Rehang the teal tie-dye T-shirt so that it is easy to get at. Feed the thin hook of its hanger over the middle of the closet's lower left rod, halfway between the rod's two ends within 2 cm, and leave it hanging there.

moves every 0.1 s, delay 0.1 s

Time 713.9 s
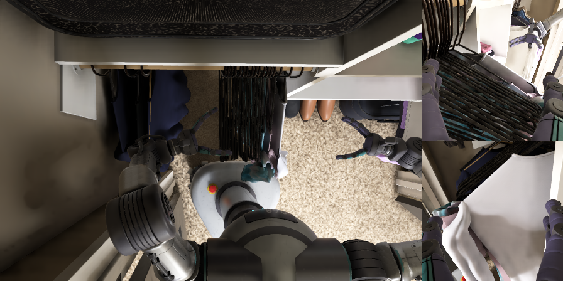C591 R584685252403507522522511597083t500450596i508549597m492549597e638650199 L507666256594507532532505405083t500550596i508451597m492451597e475611222

hold
R500497500 L500497500
R500492500e500492500 L500492500e500492500
R500485500e500484501 L500485500e499484501
R500478499e500479499 L500478500e500478500
R500473499e501478496 L500473499e502475496
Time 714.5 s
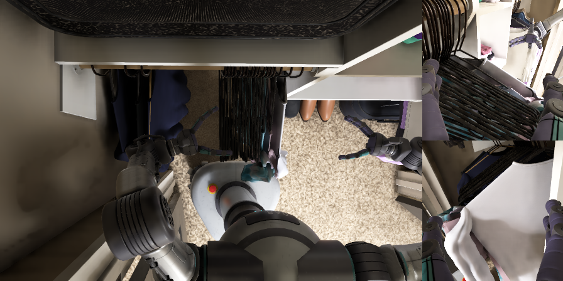C591 R584679252403507522522511597083t500450596i508549597m492549597e638644199 L507659256594507532532505405083t500550596i508451597m492451597e475605222

R500474499e501478497 L500474499e501476496
R500478500e500479500 L500478500e500479499
R500481500e500480501 L500481500e500481501
R500480500e500481500 L500481500e500481501
R500480500e500480500 L500480500e500480501
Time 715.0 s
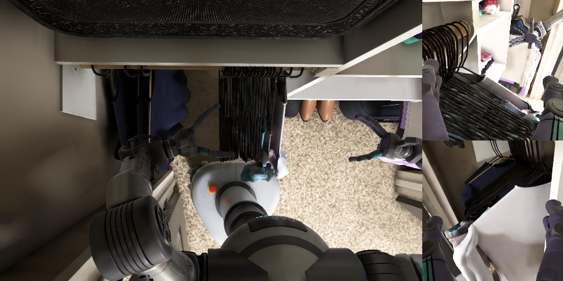C591 R584666252403507522522512597083t500450596i508549597m492549597e638632198 L507647256594507532532505405083t500550596i508451597m492451597e476593221

R500480500e500479500 L500479500e500480501
R500481500e500479501 L500481500e499480502
R500485499e499480503 L500486500e498484505
R500492499 L499493500e498492504
hold
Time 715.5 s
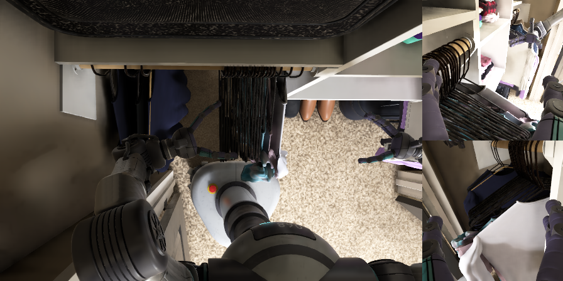C591 R584658252403507521522511597083t500450596i508549597m492549597e638622199 L507639256594507532532505405083t500550596i508451597m492451597e475584223

hold
hold
hold
L505499502498494502500t500497500i500503500m500503500
L509498504496489504500t500494500i500506500m500506500
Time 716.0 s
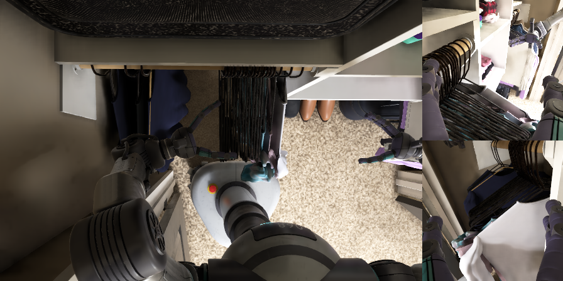C591 R584658252403507522522512597083t500450596i508549597m492549597e638622199 L507639256593509535535505406083t500549596i508451597m492451597e476583222

R500500500 L511498505495487505500t500491500i500509500m500509500
L511498506494486505500t500490500i500510500m500510500
L510498506494486504500t500490500i500511500m500511500
L510498506495486504500t500492500i500511500m500511500
L511498506495486505500t500494500i500511500m500511500
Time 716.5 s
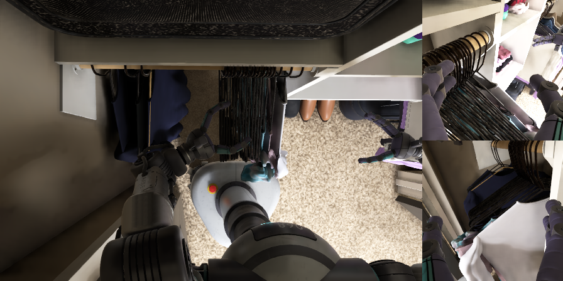C591 R584658252403507522522511597083t500450596i508549597m492549597e638622200 L513638260580521556557499418058t500536596i508466597m492466597e486578215

L511498506494487505500t500495500i500511500m500511500
L510499506494487504500t500494500i500511500m500511500
L510499506495486504500t500493500i500512500m500512500e521495483
L511498506495486505500t500492500i500512500m500512500e516495482
L511498506495487505500t500492500i500511500m500511500e513495482
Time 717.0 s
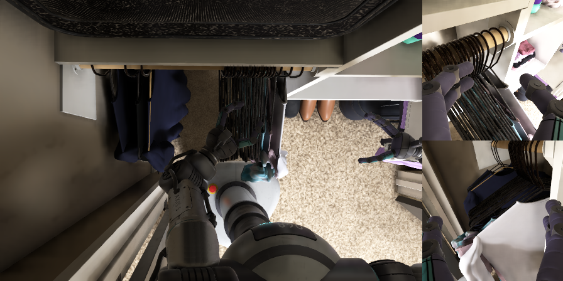C591 R584658252403507522522512597083t500450596i508549597m492549597e638622200 L519638263561534572577498436033t500527596i508482597m492482597e498574206

L510498506495486504500t500491500i500506500m500506500e510496484
L510498507495486504500t500490500i500504500m500504500e494496490
L510498506495486505500t500489500e486496495
L510498505495487504500t500494500e491498498
L507499503496492502500t500498499i500502499m500502499e498499499
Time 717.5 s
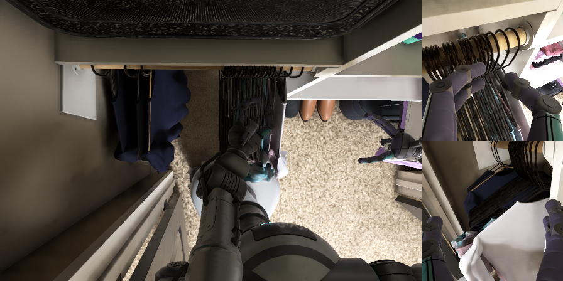C591 R584658252403507522522511597083t500450596i508549597m492549597e638622200 L524637267538545580590500457013t500513597i508489597m492489597e496572202

L502500501t500498500i500501500m500501500
Lt500498500
Lt500498500
hold
hold
L507514506502498500500e510507517
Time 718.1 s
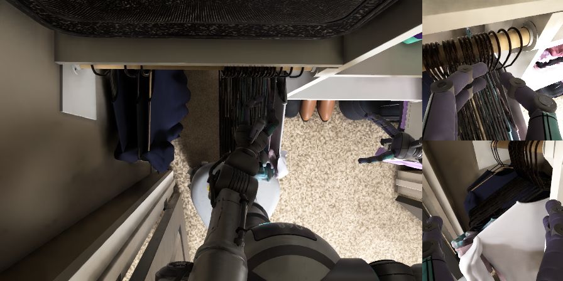C591 R584658252403507522522511597083t500450596i508549597m492549597e638622200 L525637267536547581591500459010t500511596i508490597m492490597e496572202

L513528511504496499500e519516534
L516533513504496499500e519523539
L516532513504496498500e515527539
L515532512504495498500e512531538
L514531511504496499500e509532534
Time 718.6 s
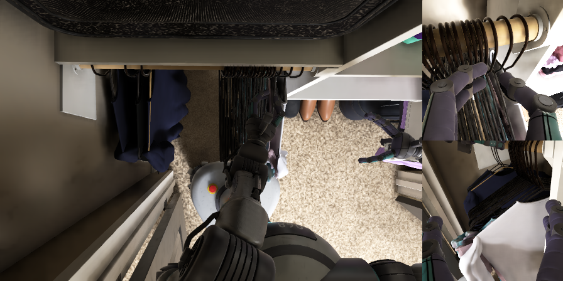C591 R584658252403507522522511597083t500450596i508549597m492549597e638622200 L532652273531541586594500466010t500511596i508490597m492490597e505585221

L509519507503497499500e505521520
L503506502
hold
hold
L501504505493498502500e496499501
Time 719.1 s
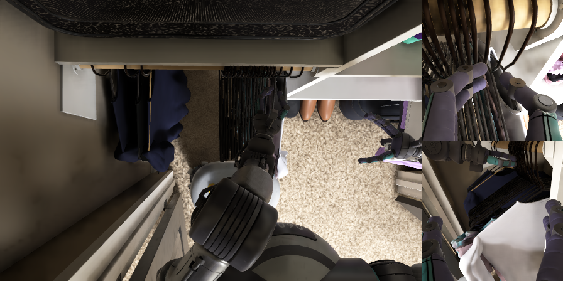C591 R584658252403507522522511597083t500450596i508549597m492549597e638622199 L535659275528537588595500469010t500511596i508490597m492490597e507591227

L503508508487496504500e493499503
L504508509486496504500e493501504
L503506509489497503500e494502504
L502504508494498501500e495504505
L501502508e495504505
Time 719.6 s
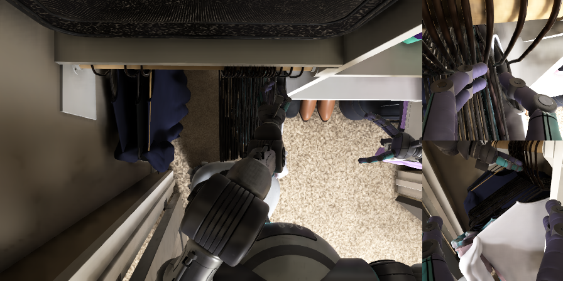C591 R584658252403507522522511597083t500450596i508549597m492549597e638622200 L536663280521555581597500475010t500511596i508490597m492490597e503592229

L500501508499500500500e495504505
L499501508e495504505
L499500508i500499500e497504505
L500500507i500499500e499503503
L500500505e500502501
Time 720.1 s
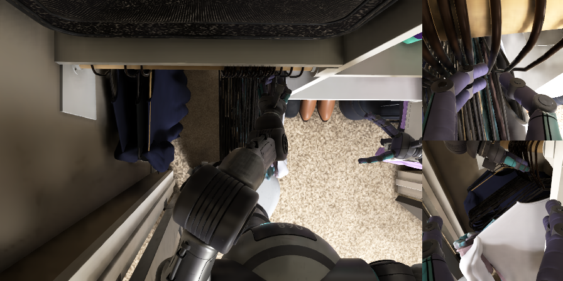C591 R584658252403507522522511597083t500450596i508549597m492549597e638622200 L536663284521556580597500475010t500511596i508491597m492490597e501594231

Li500498500e500501500
hold
Lt500498500i500501500m500503499
Lt500495500i500504500m500506499
Lm500506500
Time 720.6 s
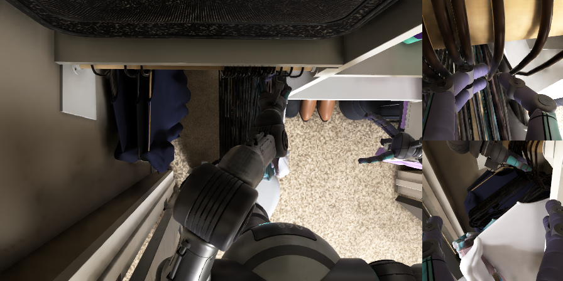C591 R584658252403507522522511597083t500450596i508549597m492549597e638623199 L536663285521556580597500475008t500510596i508491596m492491597e501594231

Lt500495500i500504500m500505500
Lt500495500i500504501m500505500
Lt500496498i500501499m500503498
Lt500491495i500506497m500507496
Lt500486491i500510494m500510494
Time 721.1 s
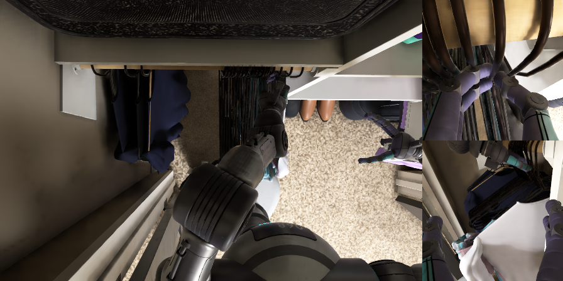C591 R584658252403507522522511597083t500450596i508549597m492549597e638623199 L536663285521556580597500475000t500506597i508495597m492496597e501594231

Lt500489494i500507496m500508496
Li500508496m500509496
hold
hold
hold
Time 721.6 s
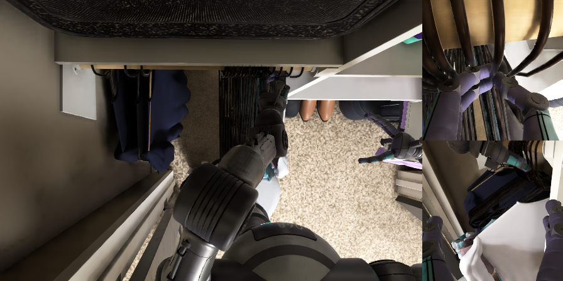C591 R584658252403507522522511597083t500450596i508549597m492549597e638623199 L536663285521556580597500475000t500505596i508496596m492496596e501594231

L502498497501500500500
L503495494502499500500
L503491494503499500500
L501488496503500500500
L500486497503500500500t500488493i500509495m500511495
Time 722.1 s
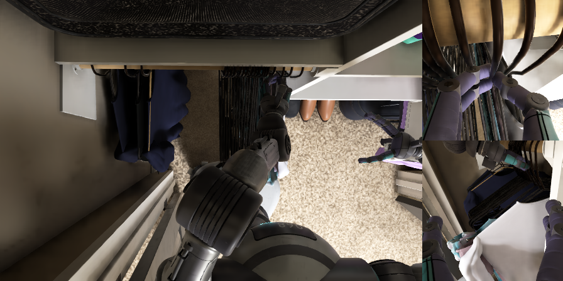C591 R584658252403507522522511597083t500450596i508549597m492549597e638623199 L537661283520554582597501476000t500505596i508496596m492496596e503592229

L500485497502500500500t500487493i500510495
L500486495t500485492i500512494m500513494
L500488491
L500492486501501500500
L500496482501503500500m500513493
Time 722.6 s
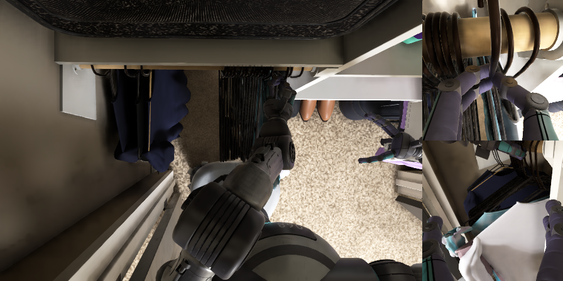C591 R584658252403507522522511597083t500450596i508549597m492549597e638623199 L537654280520552583597501476000t500504596i508496596m492495597e502586224

L499501478500505500500
L499503476500505500500
L500502484500504500500
hold
hold
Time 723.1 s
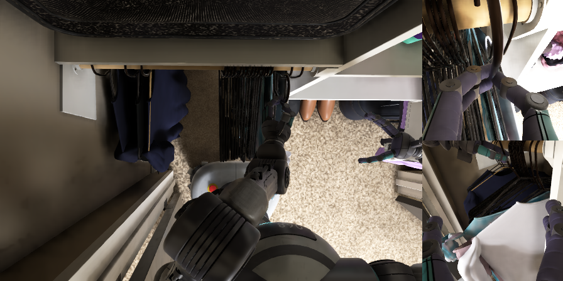C591 R584658252403507522522511597083t500450596i508549597m492549597e638623199 L537655270526552582595502469000t500505596i508497596m492495597e500585223

hold
hold
hold
L498509489503501502500
L496519478505502504500
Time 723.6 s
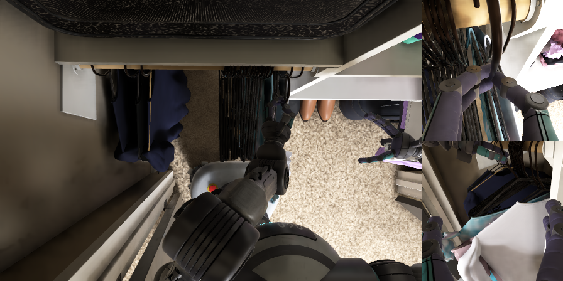C591 R584658252403507522522511597083t500450596i508549597m492549597e638622199 L537655270526551582595502469000t500505596i508497596m492496597e501586224

L496524474506503504500e512519516
L497526475506504503500e508528523
L498528475506505503500e508536525
L499529475506506504500e510542524
L500530475506507504500e511547521
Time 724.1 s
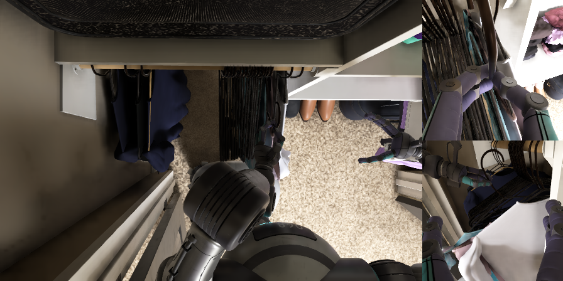C591 R584658252403507522522512597083t500450596i508549597m492549597e638622200 L536669256529544585592513463000t500505596i508497596m492496596e506602235

L499531475506507503500e510552517
L499533476506507502500e509555512
L499533478507507502500e508555507
L498534480507506502500e504555502
L498535481507505502500t500490495i500505497m500510496e500556497
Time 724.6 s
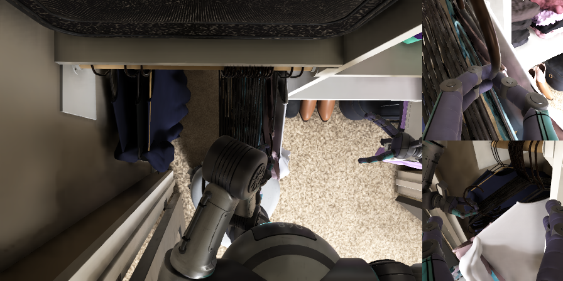C591 R584658252403507522522511597083t500450596i508549597m492549597e638622199 L535687243538536586585522453000t500505596i508498596m492495597e511631240

L498536481506505501500m500510495e487557496
L498536482505505501500m500511495e473557494
L497535484504504500500e474550490
L497535487503504500500t500489494m500512494e481540486
L498535492t500490494m500511494e483533485
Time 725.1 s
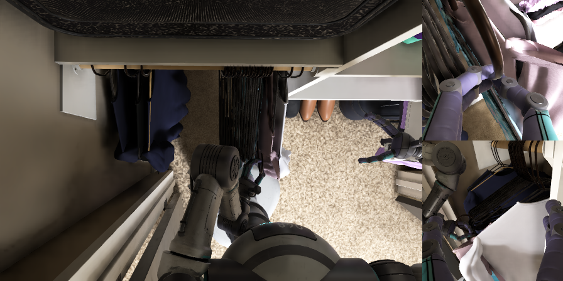C591 R584658252403507522522511597083t500450596i508549597m492549597e638623199 L534706234544527585581529449000t500505596i508498595m492495597e501659236

L497536498500500499500t500488493i500506497m500512494e482529484
L497535502t500487492i500507496m500513493e485526483
L498534504500499499500t500485491i500508495m500514492e492521483
L499532509500498499500
L499529515499497499500i500508496
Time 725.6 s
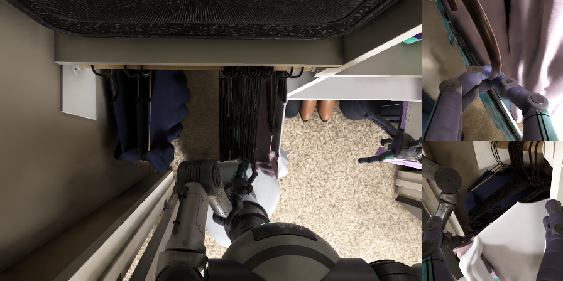C591 R584658252403507522522511597083t500450596i508549597m492549597e638622199 L533726235544526586582528449000t500505596i508498595m492495597e495672227

L499523521499497499500
L499517526498497498500
L499510529497496498500
L498505532496495498500
L497501533496496499500
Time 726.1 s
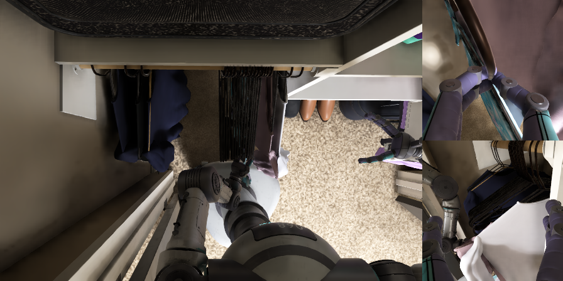C591 R584658252403507522522511597083t500450596i508549597m492549597e638622199 L533736248539528588586524454000t500504595i508498595m492496596e495674225

L496500533497497499500
L493500532498498499500
L489499530499498499500
L482499524499499500500
L474499518
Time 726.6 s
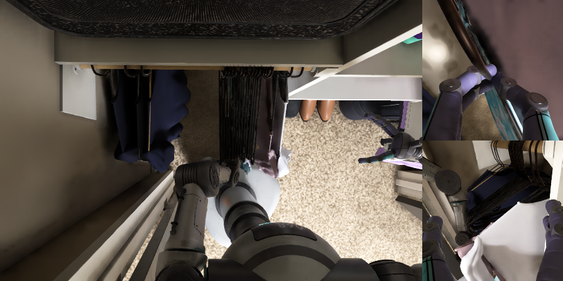C591 R584658252403507522522511597083t500450596i508549597m492549597e638623199 L528736265535531588588521458000t500504595i508497596m492496596e493670229

L466499514499500500500
L462499512t500487493i500509495
L461499513498500500500
L462499514497500501500
L465498514496499501500
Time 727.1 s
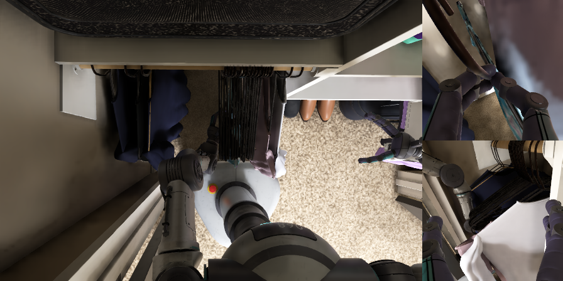C591 R584658252403507522522511597083t500450596i508549597m492549597e638623199 L509736273535534587588520457000t500504595i508497596m492496596e482666232

L469497515494499501500
L478491517492499501500
L487484518491499501500
L493472517491498501500
L495462515491497501500
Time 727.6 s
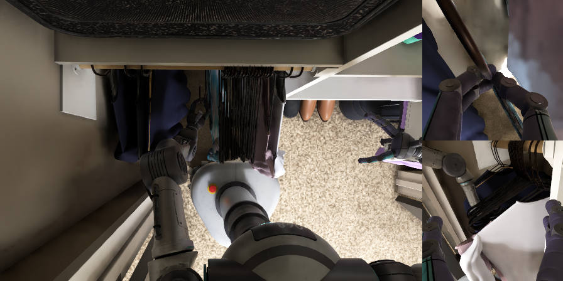C591 R584658252403507522522511597083t500450596i508549597m492549597e638623199 L497731282533547582588516456000t500504596i508497596m492496596e475654239

L497458508493498501500
L498458502495499501500
L498456497497499501500
L499457495499499501500
L500472496500499501500
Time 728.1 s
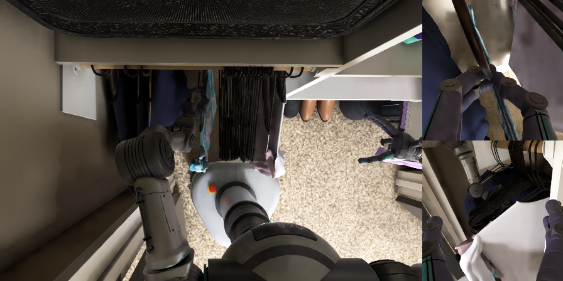C591 R584658252403507522522511597083t500450596i508549597m492549597e638623199 L495708284529556578590513457000t500504596i508497596m492496596e471628243

hold
L500499500
hold
hold
hold
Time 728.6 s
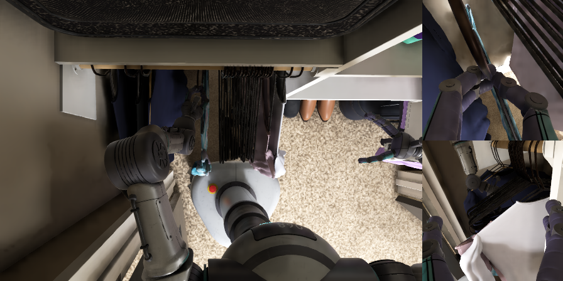C591 R584658252403507522522511597083t500450596i508549597m492549597e638623199 L495704284528556578590514458000t500504596i508497596m492496596e471626243

hold
L499489493
L497479487500500499500
L497474485
L498472485
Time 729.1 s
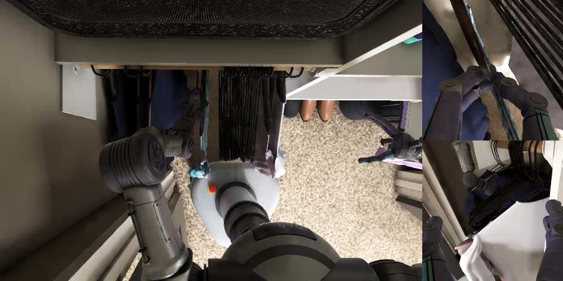C591 R584658252403507522522511597083t500450596i508549597m492549597e638623199 L494698280528556578590513458000t500504596i508497596m492496596e468619241

L499469486
L500466487
L500463487499500500500e499463484
L500463488e500463481
L500477493
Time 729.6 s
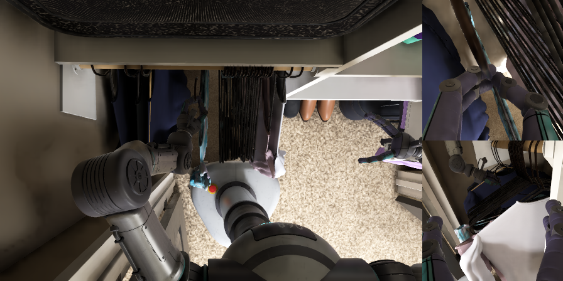C591 R584658252403507522522511597083t500450596i508549597m492549597e638623199 L494680273528557577590513458000t500504596i508497596m492496596e466601233

L500492498
hold
hold
R500499500
R500495500e500495500 L500495500t500487492i500510494m500513494e500495500
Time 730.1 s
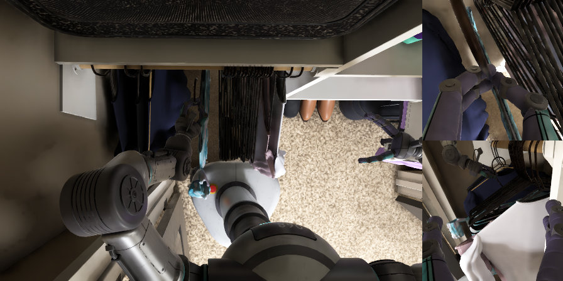C591 R584658252403507522522511597083t500450596i508549597m492549597e638623199 L494676272528557577590513458000t500504596i508497596m492496596e466599232

R500487500e500488500 L500487500e500487500
R500480499e500481499 L500480499e500480499
R500475499e501479497 L500475499e499475496
R500477499e501481497 L500476500e499477497
R500479499e500481499 L500479500e499479499
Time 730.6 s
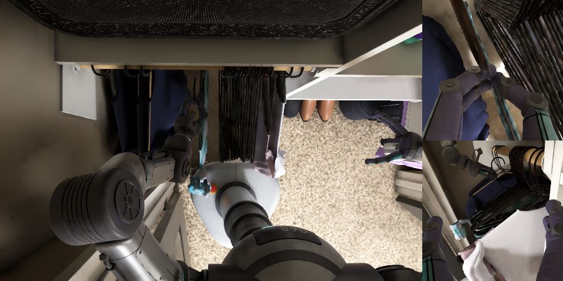C591 R584648252403507522522511597083t500450596i508549597m492549597e638613198 L494667272528557577590513458000t500504595i508497596m492496597e466588231

R500481500e500481500 L500481500e500481501
R500480500e500480500 L500480499e500479500
R500481499e500480500 L500480499e500480500
R500483499e500481502 L500483500e499483502
R500489500e499484504 L500489500e499489504
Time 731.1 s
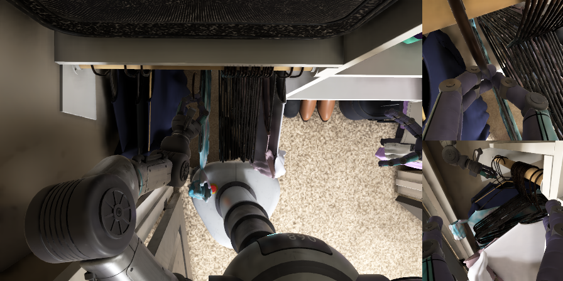C591 R584638252403507522522512597083t500450596i508549597m492549597e638603199 L494656272528557577590513458000t500504595i508497596m492496596e466578231

Le500496503
hold
hold
hold
hold
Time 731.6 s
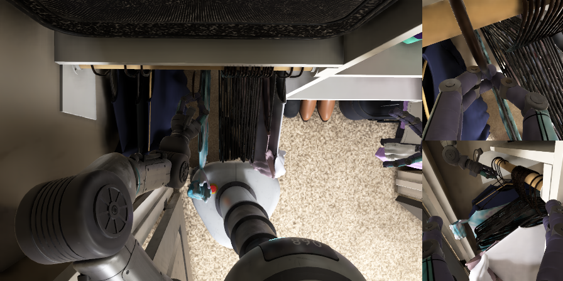C591 R584636252403507522522511597083t500450596i508549597m492549597e638601200 L494654272528557577590513458000t500504595i508497596m492496597e466577232

L503498510501500500500
L505497519503501500500
L504497522
L501498521
L500501516
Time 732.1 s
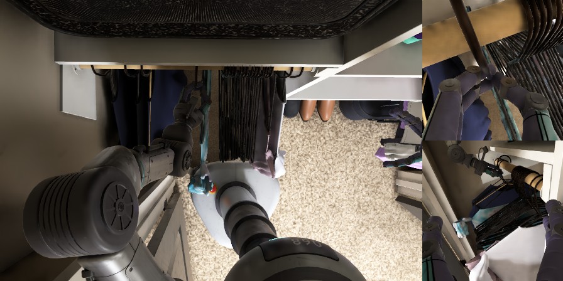C591 R584636252403507522522512597083t500450596i508549597m492549597e638601200 L496654280529555578589514457000t500504595i508497596m492496596e468578234

L500503511
L500508507499500499500
L499513504
L499514502498499500500
L500512501
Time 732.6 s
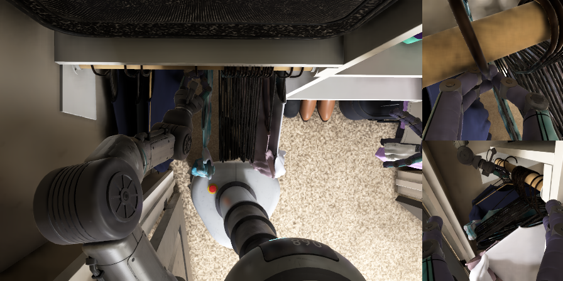C591 R584636252403507522522511597083t500450596i508549597m492549597e638601200 L495658284529556578590513457000t500504595i508498595m492496597e468583236

L501510500498500500500i500508495m500514492
L500509500498500500500
L500505500
hold
hold
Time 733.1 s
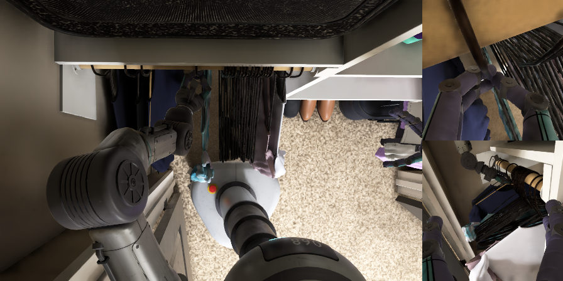C591 R584636252403507522522512597083t500450596i508549597m492549597e638601200 L496663285528558576590512458000t500504595i508497595m492496596e469586238

hold
Lt500493497i500505498m500507497
Lt500501500i500501500m500501500
Li500499500m500499500
hold
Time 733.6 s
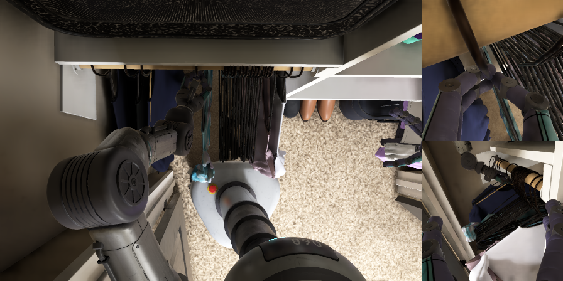C591 R584636252403507522522511597083t500450596i508549597m492549597e638601200 L496663285528558576590511458000t500505596i508496596m492496597e469586238

Lt500500499i500499499m500499500
Lt500501500i500499499m500499500
Lt500505500i500495500m500495500
Lt500509500i500490500m500489500
Lt500510500i500485500m500485499
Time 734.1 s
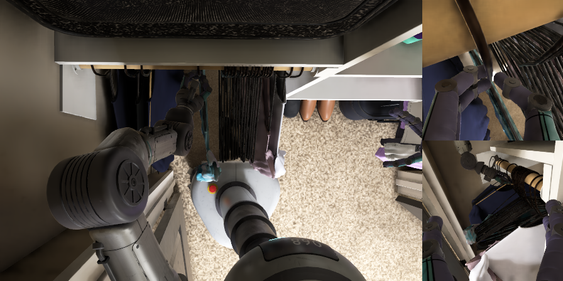C591 R584636252403507522522511597083t500450596i508549597m492549597e638601200 L496663285528558576590511458004t500508596i508493596m492493596e469586238

L500500500499500500500t500508500i500490500m500490500
Li500495500m500496500
Li500500501
L499499496
L498499491
